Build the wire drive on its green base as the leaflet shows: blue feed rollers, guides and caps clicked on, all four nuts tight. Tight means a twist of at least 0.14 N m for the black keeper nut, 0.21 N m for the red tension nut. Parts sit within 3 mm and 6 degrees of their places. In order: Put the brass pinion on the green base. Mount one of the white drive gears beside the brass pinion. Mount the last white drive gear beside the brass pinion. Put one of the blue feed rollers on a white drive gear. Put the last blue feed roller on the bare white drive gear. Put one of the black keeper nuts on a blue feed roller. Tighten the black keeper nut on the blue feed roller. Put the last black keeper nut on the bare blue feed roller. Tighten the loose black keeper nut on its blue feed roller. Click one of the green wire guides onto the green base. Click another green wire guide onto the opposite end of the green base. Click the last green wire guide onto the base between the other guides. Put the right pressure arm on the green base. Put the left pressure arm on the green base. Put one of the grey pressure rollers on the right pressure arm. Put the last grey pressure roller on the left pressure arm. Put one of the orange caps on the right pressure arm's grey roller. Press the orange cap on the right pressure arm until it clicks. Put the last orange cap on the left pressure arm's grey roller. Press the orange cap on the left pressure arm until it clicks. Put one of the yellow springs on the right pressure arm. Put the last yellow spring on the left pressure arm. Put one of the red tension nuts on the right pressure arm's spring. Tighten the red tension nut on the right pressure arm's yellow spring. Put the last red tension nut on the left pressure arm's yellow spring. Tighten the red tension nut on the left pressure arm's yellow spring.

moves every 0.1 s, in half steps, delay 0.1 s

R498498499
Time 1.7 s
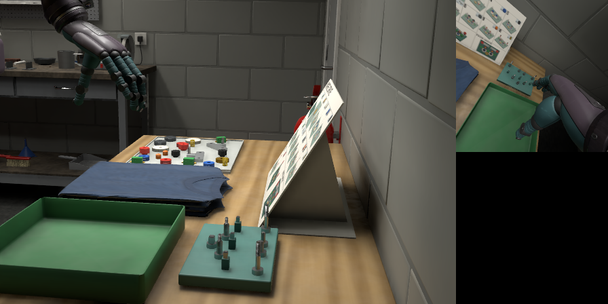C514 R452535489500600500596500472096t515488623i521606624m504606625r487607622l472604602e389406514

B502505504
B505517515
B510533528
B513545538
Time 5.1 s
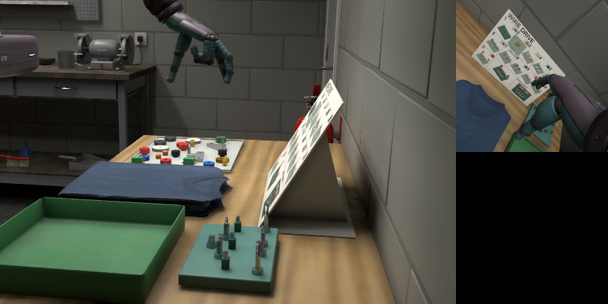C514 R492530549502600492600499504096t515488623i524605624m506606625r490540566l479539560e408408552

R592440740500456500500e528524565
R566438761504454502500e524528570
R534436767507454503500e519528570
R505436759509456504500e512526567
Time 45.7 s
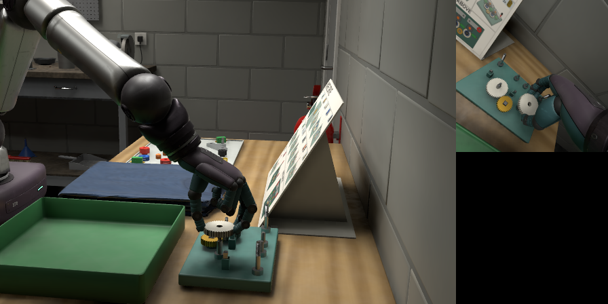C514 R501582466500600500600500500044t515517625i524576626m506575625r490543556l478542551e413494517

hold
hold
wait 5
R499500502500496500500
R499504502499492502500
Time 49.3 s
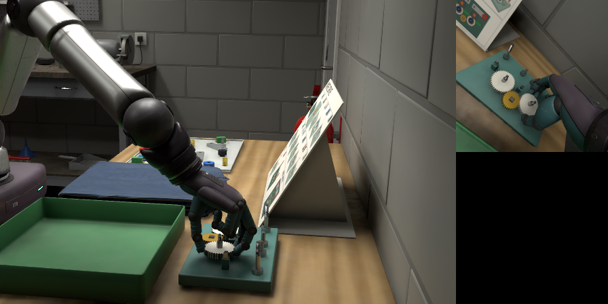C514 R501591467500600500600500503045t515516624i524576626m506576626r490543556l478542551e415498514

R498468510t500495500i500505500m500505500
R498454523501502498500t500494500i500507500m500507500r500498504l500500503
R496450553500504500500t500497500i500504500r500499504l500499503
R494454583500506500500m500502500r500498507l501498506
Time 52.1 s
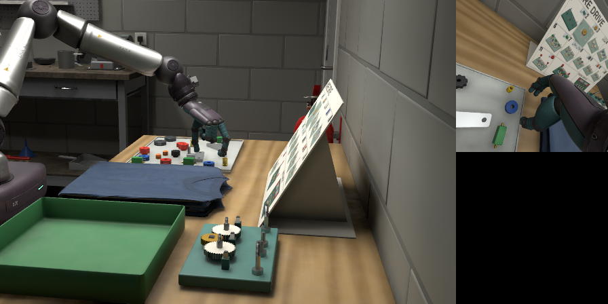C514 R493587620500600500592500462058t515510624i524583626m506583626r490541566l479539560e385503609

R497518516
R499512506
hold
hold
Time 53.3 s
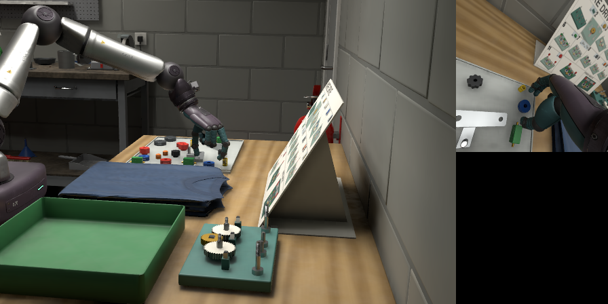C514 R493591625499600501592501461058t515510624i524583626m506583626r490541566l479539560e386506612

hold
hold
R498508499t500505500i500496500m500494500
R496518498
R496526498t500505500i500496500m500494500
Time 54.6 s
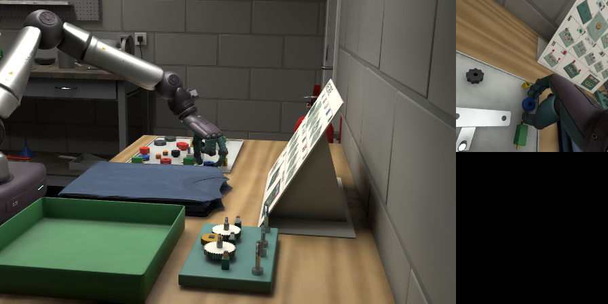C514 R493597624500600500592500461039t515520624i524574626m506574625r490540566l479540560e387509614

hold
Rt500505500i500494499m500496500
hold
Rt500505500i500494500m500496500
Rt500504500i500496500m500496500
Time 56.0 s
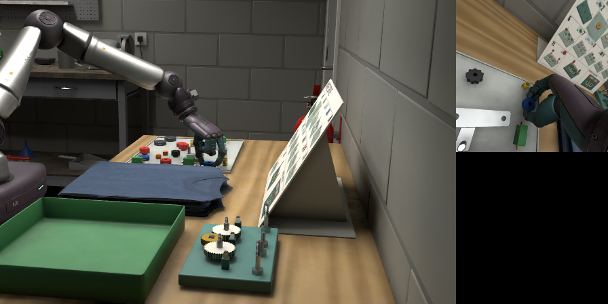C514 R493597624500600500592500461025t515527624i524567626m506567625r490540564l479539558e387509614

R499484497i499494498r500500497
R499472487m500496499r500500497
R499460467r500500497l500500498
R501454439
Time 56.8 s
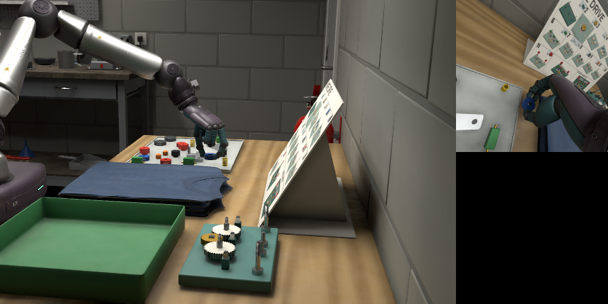C514 R494588611501600500592499461025t515527624i524566625m506566625r491541558l479540552e386500606

R509466331m500494498l500501499
R509472327i498491497r499501499
R509474327500498500500r500502499
R509478327
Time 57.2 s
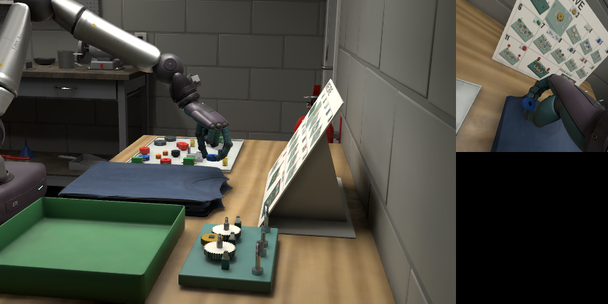C514 R496582583500600500593500462024t516527624i523566625m506566625r490541557l478542551e390490591

R509478327
R510482325
R510482325500498500500
R510486325
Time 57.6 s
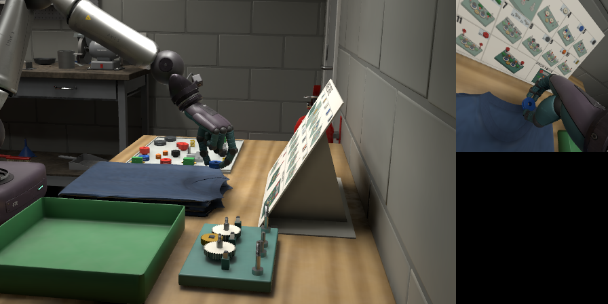C514 R498579554500600500593500463024t516527624i523566625m506566625r490543556l478542551e395484575

R510488325
R510492325e539502412
R508494324498498499500e541508413
R509498331e541514413
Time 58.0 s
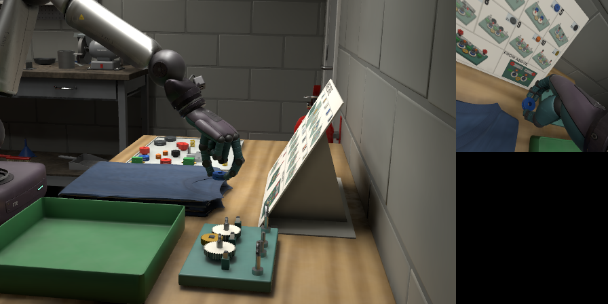C514 R501577525500600500593501464024t516527624i523566625m506566625r490543556l478542551e401483559

R506502343e540516415
R506506363e536520424
R505510386e533520436
R504516417501498498500e527518449
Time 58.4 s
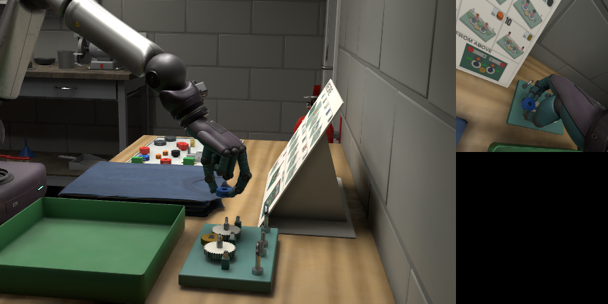C514 R503577498499600500594500465024t516527624i523566625m506566625r490543556l478542551e408485545

R502518446
R500518470
R499514487
hold
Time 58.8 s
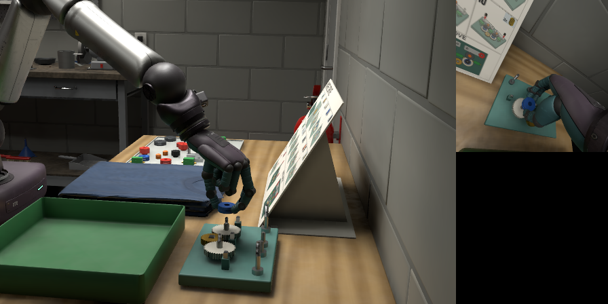C514 R504581487500600500594500466024t516527624i523566625m506566625r490543556l478542551e412488537

R497504501
hold
hold
hold
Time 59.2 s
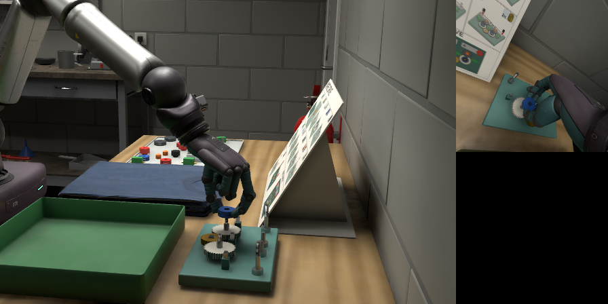C514 R504582486500600500594500465024t516527624i523566625m506566625r490543556l478542551e412488537

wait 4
R497500501
hold
hold
hold
R498498499503500499500
R498502499505500498500
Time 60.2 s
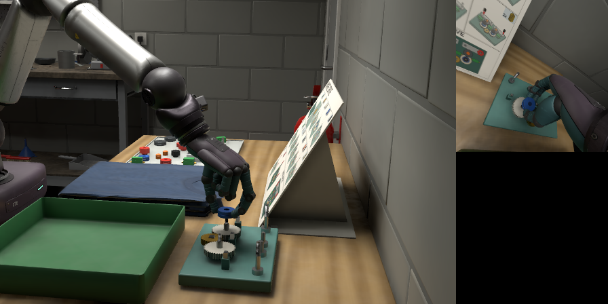C514 R503582486500600500594500465024t516527624i523566625m506566625r490543556l478542551e412488537

R499506497
R498512499
R498514499
R497514501
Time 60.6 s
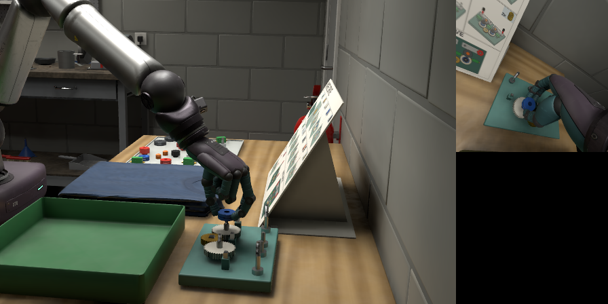C514 R504584486501600502594500465024t516527624i523566625m506566625r490543556l478542551e412488535

R498510499
R498508499
R498508499
R498508499
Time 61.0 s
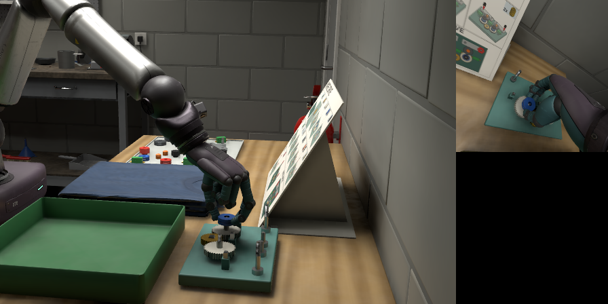C514 R504586486501600502594500465024t516527624i523566625m506566625r490543556l478542551e413489535

hold
hold
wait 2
R497504501
R497510501
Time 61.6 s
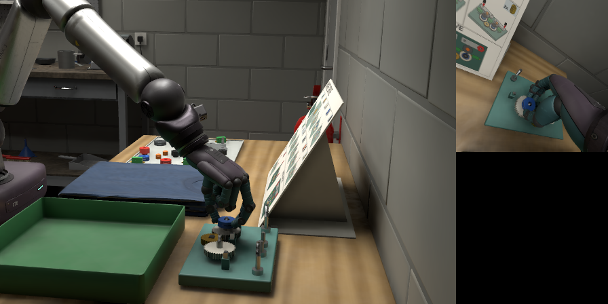C514 R504587486501600502594500465024t516527624i523566625m506566625r490543556l478542551e413489534

R497512501
R498508499
R498504499
hold
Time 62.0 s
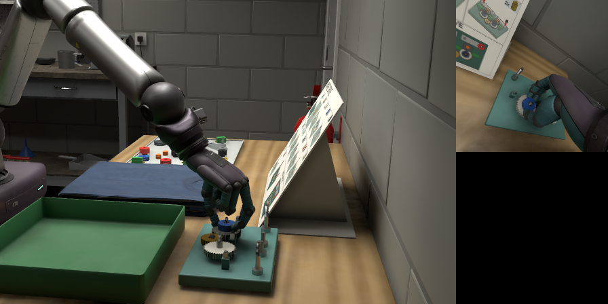C514 R504588486501600502594500465024t516527624i523566625m506566625r490543556l478542551e414490533

hold
Rt500510498i499494498m500497499
R497496501t500504500i500498500m500499500
R497490501t500499500i500501500m500501500
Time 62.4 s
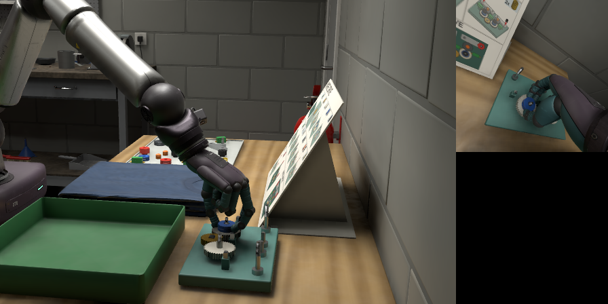C514 R504589486501600502594500465025t515526624i523566625m506566625r490543556l478542551e414490533

R497482503t500497500i500503500m500503500
R494468513500502500500t500495500i500505500m500505500
R488456527t500494500i500507500m500507500r500498504l500498504
R477450556500504500500t500496500r500499504l500499503
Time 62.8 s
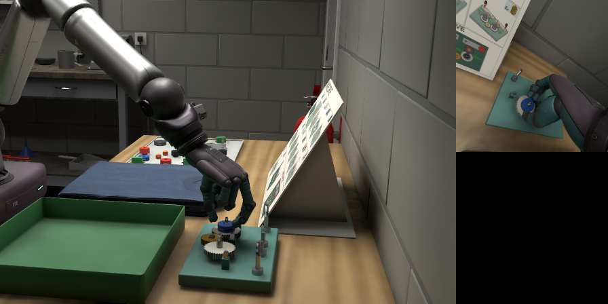C514 R503585487501600502594500465033t515522624i524570625m506570625r490543556l478542551e413489535

R467452584500504500500i500503500r500498507l501498506
R457460617500506500500l500500503
R447468638500508500500r500500504l500500503
R441478653500510500500r500500502l500500502
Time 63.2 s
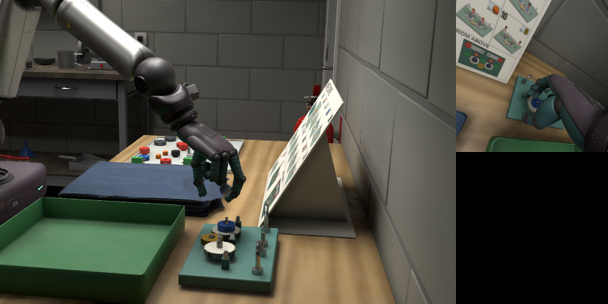C514 R498578502501600502593500462040t515520624i524574625m506575625r490541563l478540557e405484544

R437484660499510502500r500500502e406474563
R438490663499510502500e406478539
R439494661499508502500l500500501e412482520
R439498661500508500500r500500501
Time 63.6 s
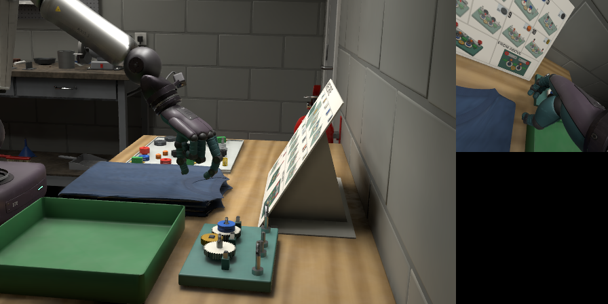C514 R487576529501600502590500457040t515519624i524574625m506575625r490541565l478540558e389479556

R439500661500510500500
R438504663500510500500l501499501
R438506663500510500500
R437508662500510500500
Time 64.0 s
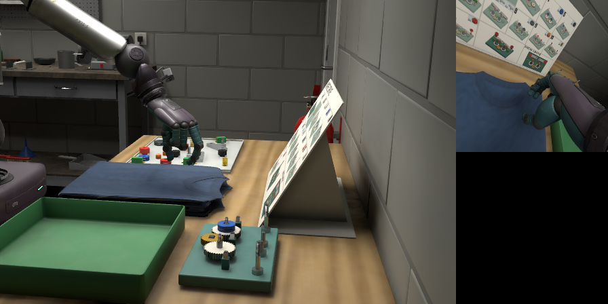C514 R477576557501600501588500452040t515519624i524574625m506575625r490541566l479539560e377477559

R438510663500510500500
R439512661499510502500
R439514661499510502500
R437516660501510503500
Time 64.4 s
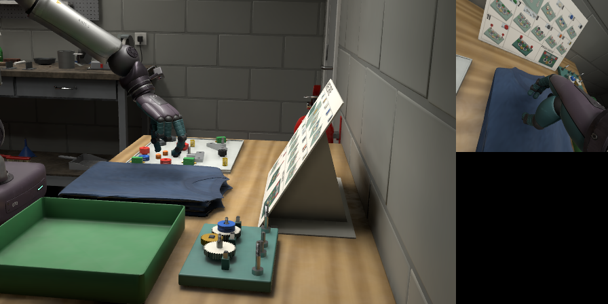C514 R467578584501600500585499447040t515519624i524574625m506575625r490541566l479539560e375477563

R437520660502508501500
R437522660502508501500
R438526659500508500500
R443528648499508502500
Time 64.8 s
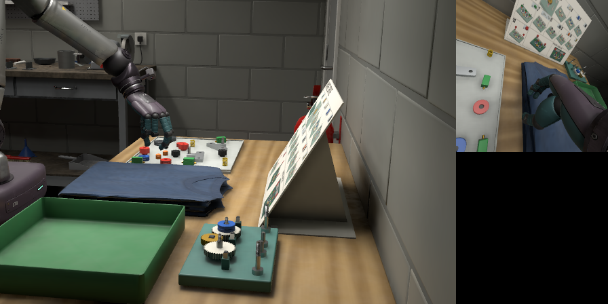C514 R456581612501600500582500443040t515519624i524574625m506575625r490541566l479539560e375480575

R448528632499508502500
R458528608
R465528588502504501500
R476526559
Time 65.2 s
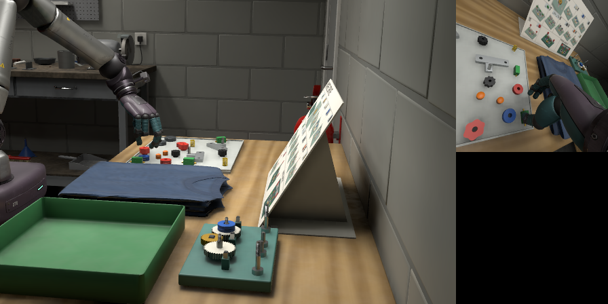C514 R448586634500600500579499439040t515519624i524574625m506575625r490541566l479539560e375487590

R484524537502502501500
R493518516
R498512505
R498506499
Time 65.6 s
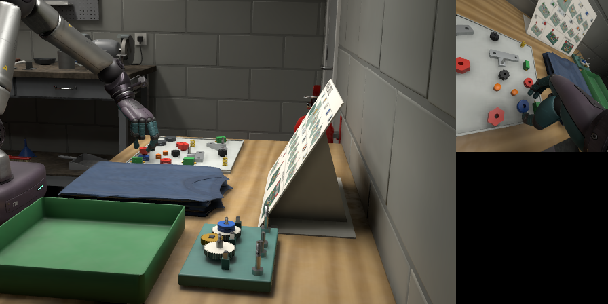C514 R445590640500600500579500438040t515519624i524574625m506575625r490541566l479539560e375491596

R499502497
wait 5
R502500496
hold
hold
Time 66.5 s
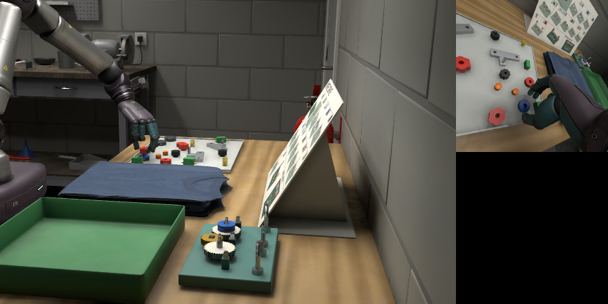C514 R445591640500600500579500438040t515519624i524574625m506575625r490541566l479539560e375491597

R499498497
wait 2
R498510499
R498520499
R499528497
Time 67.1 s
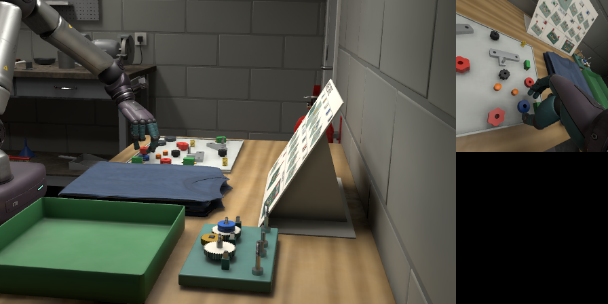C514 R446591640500600500579500438040t515519624i524574625m506575625r490541566l479539560e375491597

R499526497
R499520497
R498514499
hold
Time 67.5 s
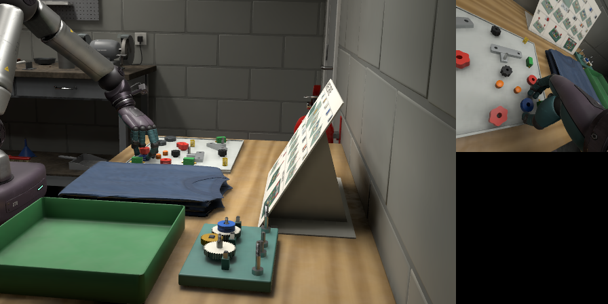C514 R446596640500600500579500438040t515519624i524574625m506575625r490541566l479539560e375493599

hold
R499500497
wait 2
Rt500505500i500495500m500496500
hold
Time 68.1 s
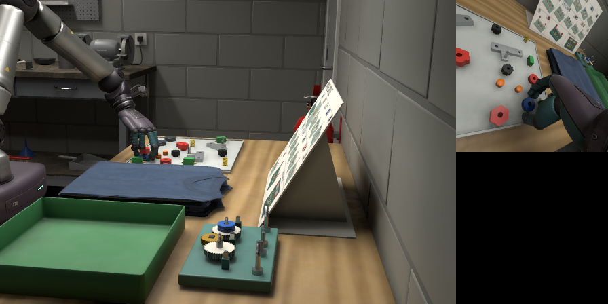C514 R445597640500600500579500438040t515519624i524574625m506575625r490541566l479539560e376493599

Rt500505500i500495500m500496500
Rt500504500i500495500m500496500
Rt500504500i500495500m500496500
Rt500504500i500495500m500496500
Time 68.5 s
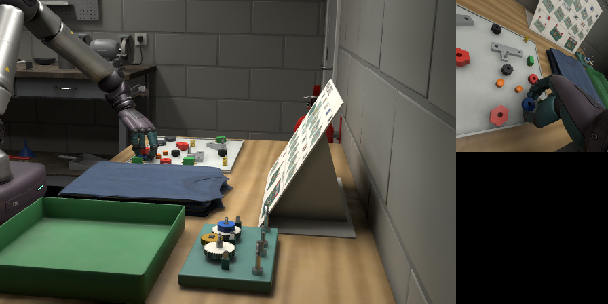C514 R445597640500600500579500438030t515525624i524569625m506570625r490541566l479539560e376493599

Rt500499500i500500499m500496501
Rm500496500
Rt500505499i500496499m500499499
Rt501512497i499493499m500498498r500500498l500501498
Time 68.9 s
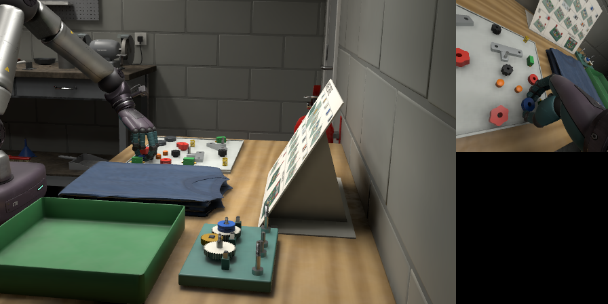C514 R445597640500600500579500438028t515524625i524568625m506565626r490541566l479539560e376493599

Rm500499499r500500497l501500497
Rt501512498m500497499
R498494499t501511498i499493499r500500497l501500497
R499486497m500496499r500500497
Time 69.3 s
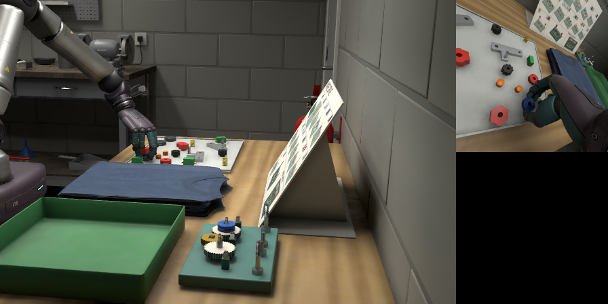C514 R445597640500600500579500439025t515526624i524567625m506566625r490540563l479539557e376493599

R502472490t501511497i499492498l500500497
R505458478r500500497l500500498
R513448456t501512497m500496498l500500498
R521444428t502513497i499492498r500501497l500501498
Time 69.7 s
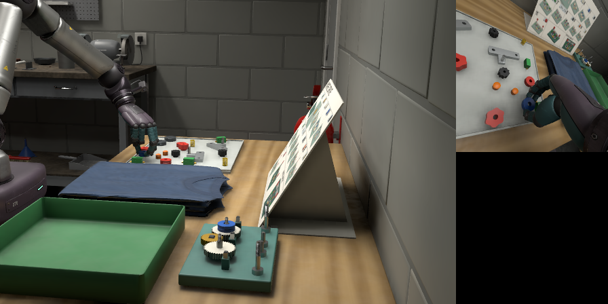C514 R446592638500600500579500439025t515526624i524566626m506566625r491540560l479539554e375491597

R531446400t502515497i499491498m500495498
R538450375t502515496r499501498l500501498
R541456358r499501498
R543462349498500499500l500501499
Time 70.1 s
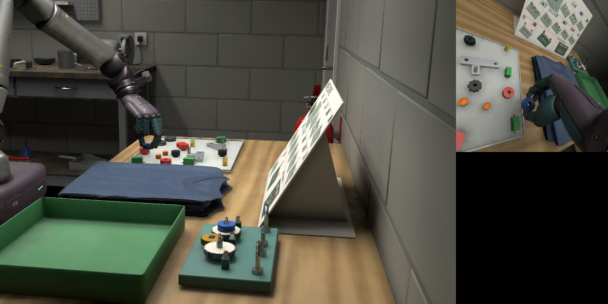C514 R452583621500600500579500438025t515527624i524566626m506566625r490541557l479540552e375484585

R544470347
R547474346
R548478344i498490497r500502499l500501500
R546482343
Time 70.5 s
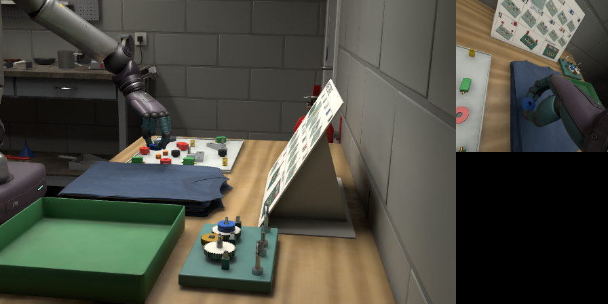C514 R460578596500600500579500439024t515527624i525567626m506566625r490542556l478541551e375479570

R545484345
R545486345500498500500
R545488345
R546490343
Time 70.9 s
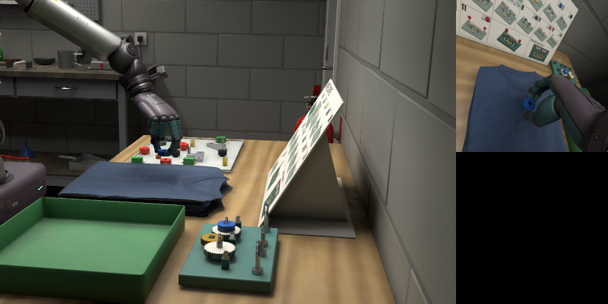C514 R468576570499600500579500439024t515527624i524566626m506566625r490543556l478542551e374476560

R546490343
R546492343
R546494343
R546496343
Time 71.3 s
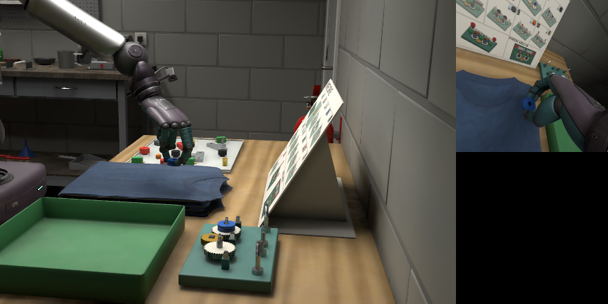C514 R476575544499600500580501439024t515527624i524566626m506566625r490543556l478542551e376476557

R547496341
R547498341499498497500
R547500341
R546502343
